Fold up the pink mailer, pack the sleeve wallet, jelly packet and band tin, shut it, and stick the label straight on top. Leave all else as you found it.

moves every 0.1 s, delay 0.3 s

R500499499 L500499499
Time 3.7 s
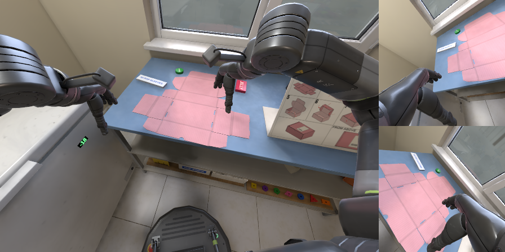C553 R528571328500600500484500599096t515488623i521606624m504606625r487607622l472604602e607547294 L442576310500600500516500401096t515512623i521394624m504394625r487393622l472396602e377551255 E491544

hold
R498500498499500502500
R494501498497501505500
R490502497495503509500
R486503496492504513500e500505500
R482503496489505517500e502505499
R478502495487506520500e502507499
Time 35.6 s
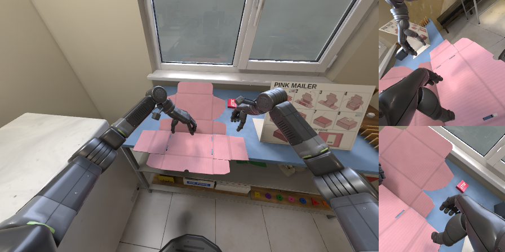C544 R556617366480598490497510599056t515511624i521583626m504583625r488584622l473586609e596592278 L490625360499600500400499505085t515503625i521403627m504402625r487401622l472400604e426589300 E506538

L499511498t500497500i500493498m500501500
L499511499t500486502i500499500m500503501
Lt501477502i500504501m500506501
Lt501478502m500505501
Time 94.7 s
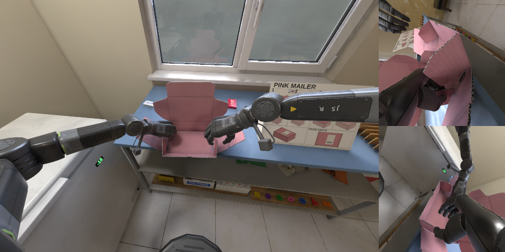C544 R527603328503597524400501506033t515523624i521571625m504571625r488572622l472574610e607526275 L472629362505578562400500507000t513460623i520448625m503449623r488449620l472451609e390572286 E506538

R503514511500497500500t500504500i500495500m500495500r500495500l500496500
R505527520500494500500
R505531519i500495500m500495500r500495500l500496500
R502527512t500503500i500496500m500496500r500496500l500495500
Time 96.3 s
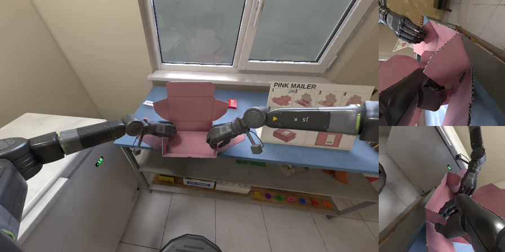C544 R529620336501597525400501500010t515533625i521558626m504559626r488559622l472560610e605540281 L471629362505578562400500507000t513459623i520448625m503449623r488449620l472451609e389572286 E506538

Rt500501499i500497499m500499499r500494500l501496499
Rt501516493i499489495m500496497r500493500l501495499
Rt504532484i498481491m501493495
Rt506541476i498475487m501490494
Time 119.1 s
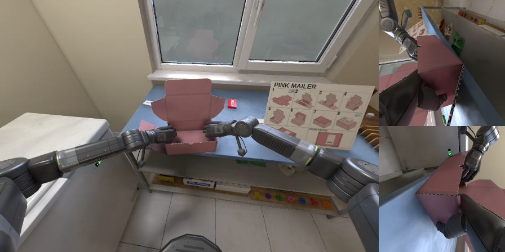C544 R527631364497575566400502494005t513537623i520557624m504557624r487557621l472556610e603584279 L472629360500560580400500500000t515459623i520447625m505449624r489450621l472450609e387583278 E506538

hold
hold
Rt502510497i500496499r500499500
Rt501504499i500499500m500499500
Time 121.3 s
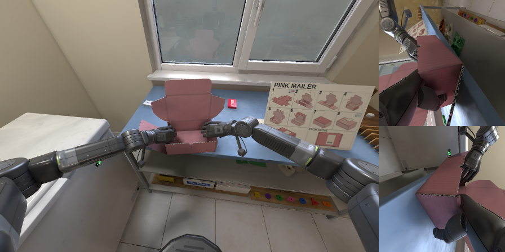C544 R527631364497575566400502494038t515521625i521575625m504573625r487573622l472576609e603584279 L472629361500560580400500500000t515459623i520447625m506449624r489450621l472450609e387583278 E506538

R505507498t500505500l500496500
Rm500498500r500495500l500495500
R505506499t500503500m500501500r500495500l500495500
Rt500504500r500495500l500495500 Lt504463477l499500500
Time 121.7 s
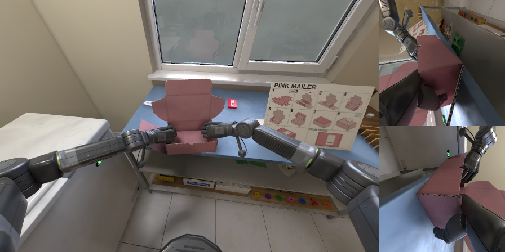C544 R527631365495574567400500493034t515523624i521575625m504571625r487571622l472574609e604585278 L472629361500560580400500500000t515459623i520447625m506449624r489450621l472450609e387583279 E506538

R504505498t500504500r500499500l500495500
R504504498t500504500l500495500
Rt500504500l500494500 Ll501501500
R504503499t500504500l500494500 Lr500504498l502502499
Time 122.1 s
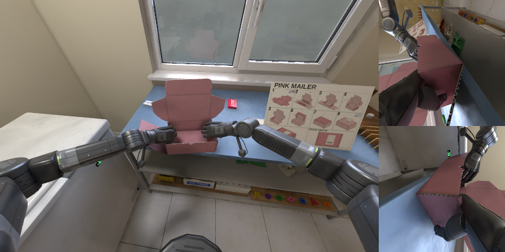C544 R527631364496575566400501493030t515528624i521575625m504571625r487566622l473568609e603585279 L472629361500560580400500500000t514459623i520447625m506449624r489450621l472450609e387583279 E506538

Rt500504500l500494500
R504502499t500504500l500494500
Rt501513496i500493499m501496499r501501500l500511500
Rt503528487i499484497m501491497
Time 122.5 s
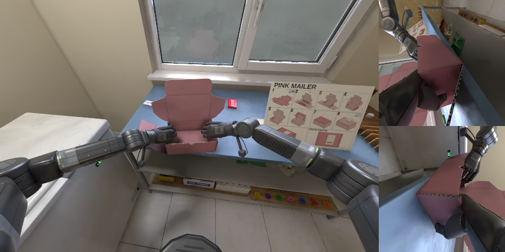C544 R527631364496574567400501493026t515532624i521575625m504572626r487566622l473560609e603585278 L472629361500560580400500500000t514459623i520447625m506449624r488450621l472450609e387583279 E506538

Rt505540477i499477494m501487496
Ri499482495r500500499l500503499
Rt505538477i500488496m500492498r500493498l500496499
Rt504537478r500494498l500497499
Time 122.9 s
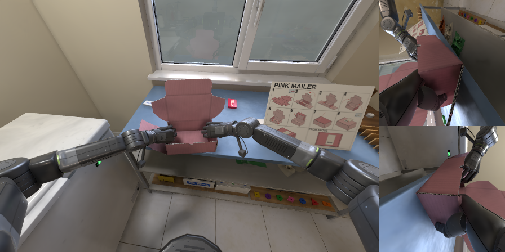C544 R527631364496574567400501493017t516537624i521570625m504568625r488567622l472567610e604584278 L472629361500560580400500500000t514459623i520447625m506449624r488450621l472450609e387583279 E506538

Rt504537478m500494499
Rm500494498r500497500l500498500
Rr500498500
R500503497
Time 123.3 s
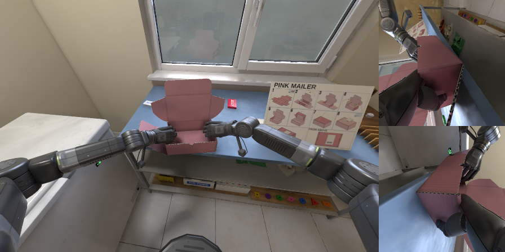C544 R528631365499574567400503495004t517541623i520560622m504560623r488562620l472567609e603584279 L472629360500560580400500500000t514459623i520447625m506449624r488450621l472451609e387583279 E506538

Rr500497499l500499500
Ri500492497m500494497l500499500
R500505497t502530484i500495499m500495498r500498500
R500510497t500524488i500499500m500497499r500499500
R500515497t499520491i500501501m500499499
R500520497t501518492i500499499m500500501r500501500
R501524498t502517494i500499500m500501501
R501529498t502515494i500501500
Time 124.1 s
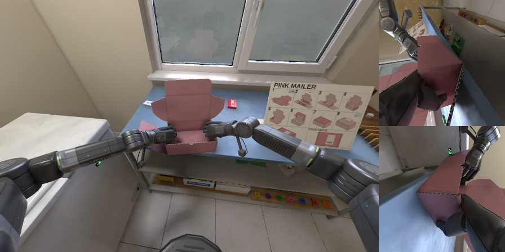C544 R528631365498574567400502495004t516541623i521560623m504560623r488561621l473564609e603584279 L472629361500560580400500500000t514459623i520447625m506449624r488450621l472451609e387583279 E506538

R501530498t502514495
R502530498t503514495
Rt503513495i500501500m500501500
hold
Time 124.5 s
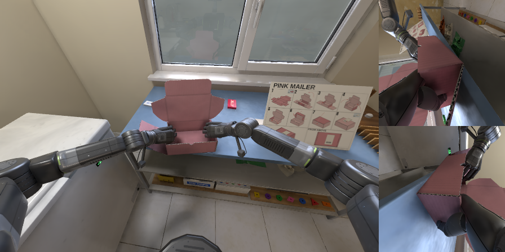C544 R528632366498575566400501496006t514540623i521561623m504561624r488561621l473564609e603585280 L472629361500560580400500499000t514459623i520447625m506449624r488450621l472451609e387584280 E506538

hold
Rt504513496i500501501
hold
hold
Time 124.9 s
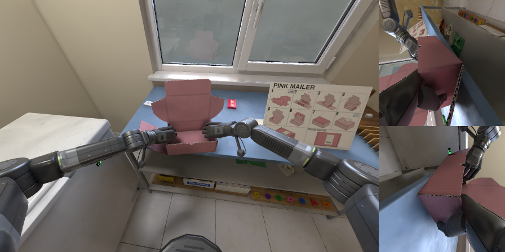C544 R528633366498576565400501496008t512539623i521562623m504562624r488562621l473564609e602585281 L472629361500560580400500499000t514459623i520447625m506449624r488450621l472451609e387584280 E506538

R501502502500500500500 L501501502500500500500
hold
Rt505512496i500499499m500498500
Rt503511496i500498499
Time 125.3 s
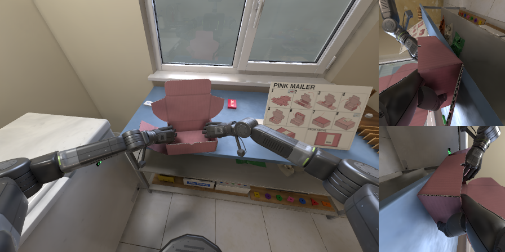C544 R528633366498576565400501495009t512539623i521563624m504562624r488562621l473564609e602585281 L472629361500560580400500499000t514459623i520447625m506449624r488450621l472451609e387584280 E506538

L500501500
Ri500499500
Rt502511496 L500501500500500500500t501473487i499517493m499510495l501500500
L499500500498499500500t500492497i500505498m500503499r500501500
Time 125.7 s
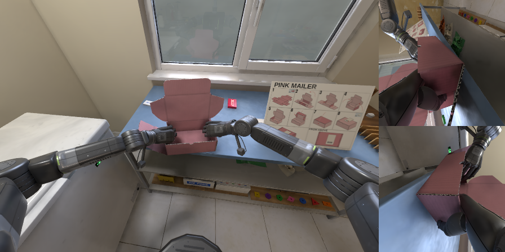C544 R528632365500577563400502497006t513541623i521562624m504563625r487563621l473564609e602584280 L472629360499560580400500499000t514459622i520447625m506449624r488450620l472451609e387583278 E506538

Rt501511496 L498498500497498500500t500501500i501500500m501500500r500499500l500499500
L497497500497497500500t501501500i502499500m502499500r500499500l500499500
R500503498 L496497500497496500500t500501500i501498500m501498500r500498500l499498500
L497496500496496500500t500501499i500497499m500497499r500497500l500497500
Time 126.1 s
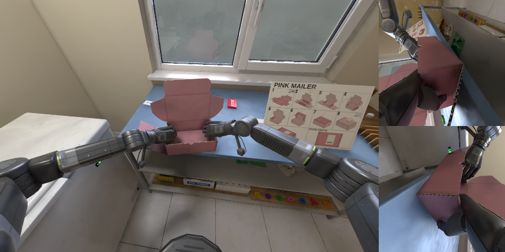C544 R528632365500577564400502497006t513541623i521562624m504562625r487563621l473564609e602584280 L472629360499561579400500499000t514459623i518446626m504448625r488450621l472450609e387583279 E506538

Rt500511496 L497496500496497500500t500506500i500493500m500492500r500495499l500491500
L498497499496497500500t500513501i500489500m499488500r500488500l501481500
Rm500497499 L498495498495496499500t501506501i501496500m499495500r500491501l501491500
L499485497490496499500t501507501i501494500m499493500r500489501l501491500
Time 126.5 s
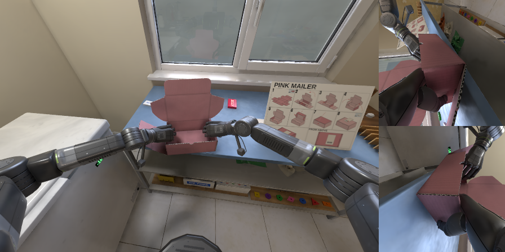C544 R528632365499577564400502497006t513541623i521562624m504562625r487563621l473564609e602584280 L470629360495565575400500494002t514462623i520444625m506446625r488447621l472448609e387582279 E506538

Rt500510497 L499474495485496498500t500509500i500491500m499490500r500488501l500490500
L500468493482497498500t500514500i500485500m499485500r500485500l500487500
L498467491480496497500t500512500i500487500m499487500r500488500l500489500
Rm500496498 L492468491480494496500l500493500
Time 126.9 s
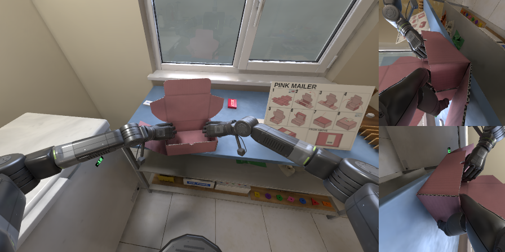C544 R528632365499577564400501496006t513542623i521562624m504563625r487563621l473564609e602584279 L469626359492572569401500489021t515472624i521436625m505436625r488436621l473434609e387579280 E506538

Rt500510496i500498500 L485470491480490493500l500496500
L475473491479483489500l500498500
L467476491478476485500
L459479490478473484500
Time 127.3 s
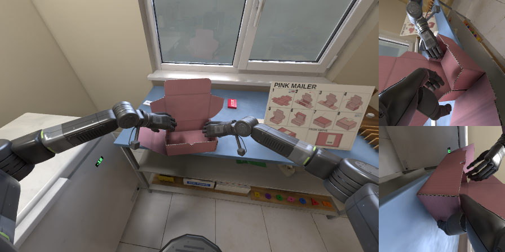C544 R528632365498577564400501496006t513542623i521563624m504563625r487563621l473564609e602584279 L468614355492588547402501482050t515485624i521420625m504420625r488420621l473419609e386570283 E506538

Rt499510496 L454482490480472484500t500503500i500497500m500497500r500496500l500497500
L451489490485471482500t500505500i500495500m500495500r500494500l501498500e474490461
L449497490489470480500
L446503490492469480500l500498500
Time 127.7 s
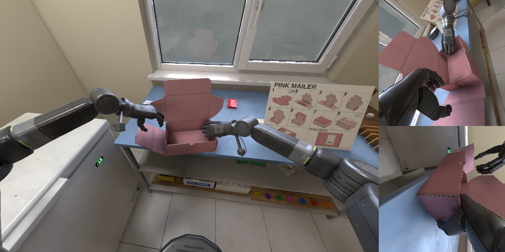C544 R528632365498577563400501496005t513542623i521562624m504563624r487563621l473564609e602584279 L455604350502598517413510453052t515487624i521419625m504419625r488420621l473417609e380566276 E506538

L449505492494472482500
L469503495497483489500
L490501498499494496500l500499500
Ll500499500
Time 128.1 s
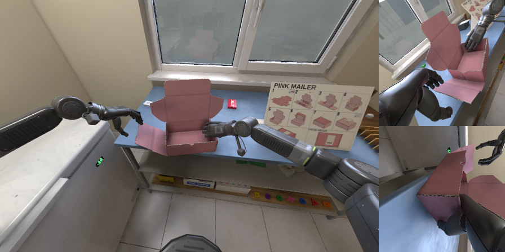C544 R528633365499577563400501496005t512542623i521562624m504563624r487563621l473564609e602585279 L435603346525597505445519419061t515491624i521415625m504415625r488414621l473415609e369562257 E506538

L502500500500500501500
hold
Rt499509497r501497499 L501499499
hold
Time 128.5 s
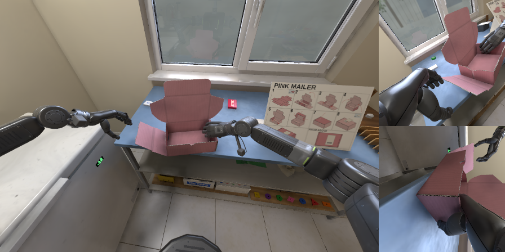C544 R528633365498577563400501496005t512542623i521562624m504563624r487564621l473564609e602585280 L427604345534594507460521411062t515492624i521415625m504415625r488414621l473412609e367561250 E506538

hold
Rr500498499 L501498499
Rt499510496 L502497498
hold
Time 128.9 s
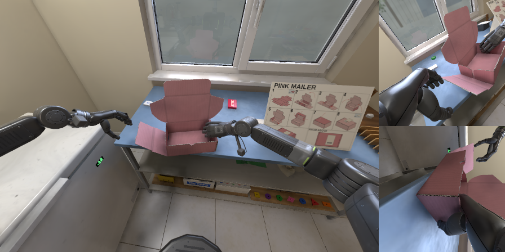C544 R528633365498577563400501496006t512542623i521562624m504563624r488563621l473564609e602585280 L427604345533594507460521411062t515492624i521415625m504415625r488414621l473412609e367561250 E506538

Rr500498500
Rm501495498 L501499499
hold
Rr500497499
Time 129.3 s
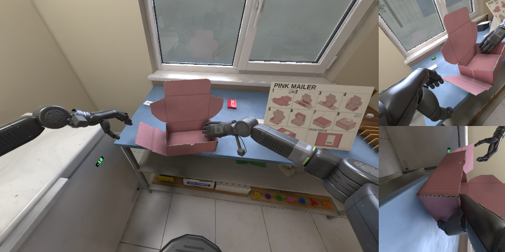C544 R528633365498577563400501496005t512542623i521562624m504563624r488564621l473564609e602585280 L427603345533594507460521411062t515492624i521415625m504415625r488414621l473412609e367561250 E506538

Rt498509496 L502506498500499499500
Ri500498499 L504523495501498498500
L508534493501497497500
L513531493501496497500
Rm500496499 L519515496
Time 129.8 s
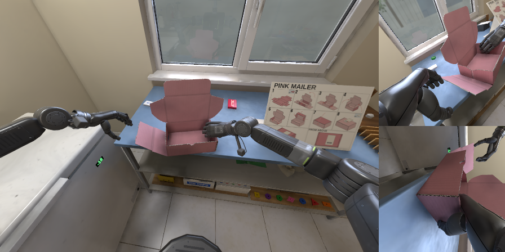C544 R528633365498577564400501496005t512542623i521562624m505563624r488563621l473564609e602585280 L427605344534594508461522410062t515492624i521415625m504415625r488414621l473412609e367561250 E506538

L526498499
L529485502501502502500
L531478504501506504500
L531477505502510507500
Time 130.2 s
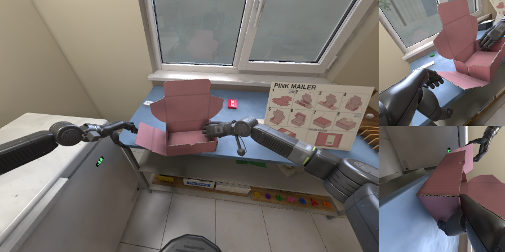C544 R528633365499577563400501496005t512542623i521562624m505563624r488563621l473564609e602585280 L433616343537592510465524409062t515492624i521415625m504415625r488414621l473412609e367563250 E506538

L532480506503513509500e512500529
Rm500495498 L533483507504517510500e514502531
L533487508505520510500e517502533
Rt499509497 L532493508507521509500
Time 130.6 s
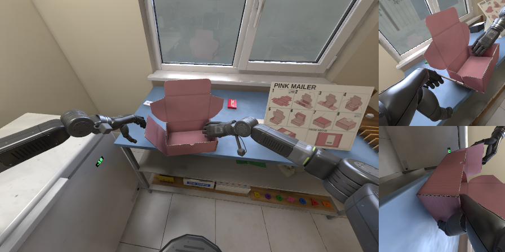C544 R528633365498577563400501496005t512542623i521562624m505563625r488563621l473564609e602585280 L445608344531595509455523414062t515492624i521415625m504415625r488414621l473412609e370565257 E506538

L531498508510522507500
L529503507512522505500
L528509507514521503500
L527514507515521502500t500502500i501498500m500499500r500499500l500499500
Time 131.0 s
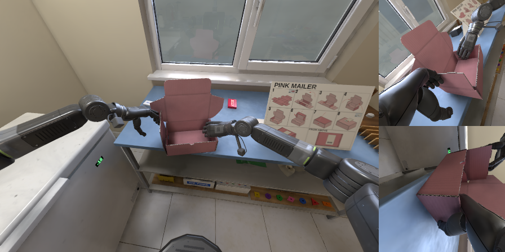C544 R528632365498577563400501496005t512542623i521562624m505562624r488563621l473564609e602585279 L458604348520597510430521432062t515492624i521415625m504415625r488414621l473412609e376565270 E506538

L526519508514521501500i501496500
L523524508513521502500t500498500i501498500m500502500r500502500l500502500
L518528507511518505500l500502500
L513528505511514510500t500494500i500505500m500504500r500504500l500504500
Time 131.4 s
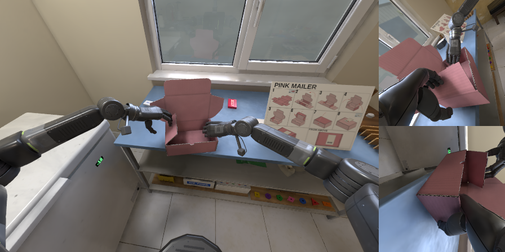C544 R528632365498577563400501496005t512541623i521562624m505562624r488563621l473564609e602585279 L469608352521595522412528462062t515492624i521417625m504414625r488413621l473411609e382570278 E506538

L508525502510506516500t500494500m500505500r500505500l500505500
L503519501510500518500t500495500i500505500r500505500l500505500
L501511500509499515500t500500501i500504500m500505500r500505500l500504500e504491506
L500508500508499511500t500493500m501500500r500505500l500504500e502493504
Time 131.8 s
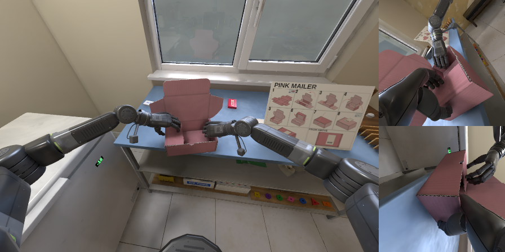C544 R528632365499577563400501496005t512541623i521562624m505562624r488563621l473564609e602584279 L475619355518593532403523487056t515489624i521418625m504417625r488416621l473415609e389577283 E506538

L499507500507499509500m500499500
L498507499507499509500t501492499i500504500m500501500r500504500l500504500
L498505499506500509500i500505500r500503500
L498505500506500508500i500506500m500503500r500503500l499503500
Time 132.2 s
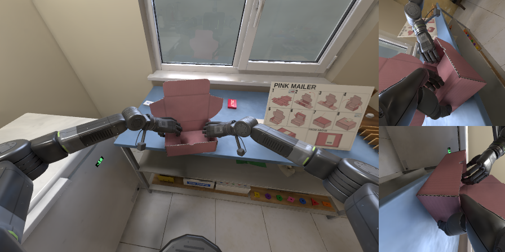C544 R527632365499577563400501496006t512541623i521562624m505562624r488563621l473564609e602584280 L475624356499590544401505488049t515485624i521421625m504421625r488423622l473421609e391574286 E506538

L498504500506500507500t500496500i500506500m500503500r500503500l499503500
L498503500506500507500t500496500
L497502500505500507500t500496500i500505500m500502500r500503500l500503500
Ri500499500 L497502500505500505500t500495499m500503500r500503500l500503500
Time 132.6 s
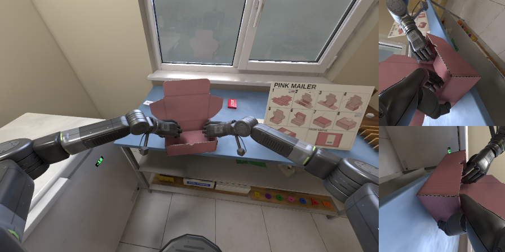C544 R527632365499577563400501496005t512541623i521562624m505562624r488563621l473564609e602584280 L473626356489585551401495488041t515480624i521425625m504423625r488427622l472425609e392574287 E506538

L496501500505500501500t500495499
L496500500504501498500i500505499m500503500r500503500l500503500
L496499500503501497500t500496500i500505499
L496499500503500497500i500506499m500502500
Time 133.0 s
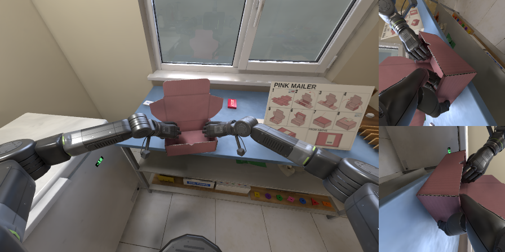C544 R527632365499577563400501496006t512541623i521562624m505562624r488563621l473564609e602584280 L472627357483581557402488487035t515476624i521427626m504426625r488430622l472428609e392575287 E506538

L496499500504500497500t500497500m500502500r500502500l500502500
L496499500504500497500t500496499i499507499m500502500
L497498501t500495499i499507499m500503500r500502500l500502500
Lt500495499i499508499r500502500l500502500
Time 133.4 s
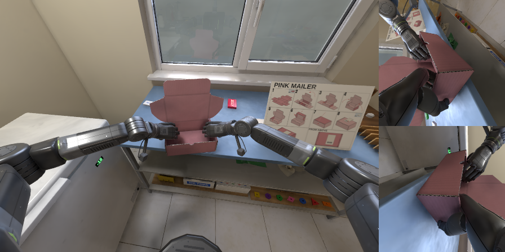C544 R527632365499577563400501496006t512541623i521562624m505562624r488563621l473564609e602584279 L471627357486578561401493487027t515471623i521429625m504429625r488433621l472431609e389576284 E506538

Lt500495499i500509498m500503499
R500499499500500500500 L501499499t501494498i500510498m500503499r500502500l500502500
Lt501493498i500511498m500503499
Lt501492498i499511498
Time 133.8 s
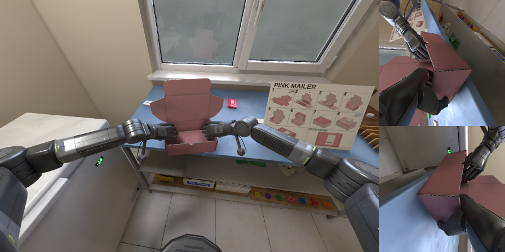C544 R527632365499577563400501496006t512541623i521562624m505562624r488563621l473564609e602584279 L470627357488576563401495488021t516467622i521430626m504432625r488436621l472433609e388577283 E506538

L500498499t501490497i499511498m500502500r500501500l500501500
Lt501488496i499512497m500503500l500502500
R501499499 L499498500t501486496i500513497r500501500
R502499500 L497498501501500498500t501485495i500514496m500503499r500501500
R502500500502500500500 L495498501503500497500t501484495i499514496m500504499r500502500
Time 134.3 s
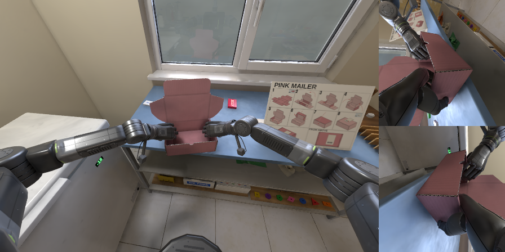C544 R527632365499578563400502496006t512541623i521562624m504562624r488563621l473564609e602584279 L470627357488576563401495487020t516467623i521431626m504434624r488437621l472435609e388577282 E506538

L494499500503500497500t501484495i499516496m500505499l500501500
Ri500498499 L495499500502499498500t502484494m500506498r500504499
Ri500497499 L496500501501499499500t502483494i499518495m501507498r500505498
Rm500494498
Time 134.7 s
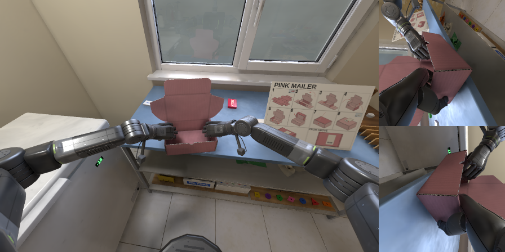C544 R527632365499578563400502496005t512542623i521563624m504563625r488563621l473564609e602584279 L470627357490576565401498488018t515465622i521431626m504434625r488438622l472437609e387577281 E506538

Lt503481492i499519494m500508497
L497499500
Lt503480492i499520494
Lt503479491i499521494m501508497
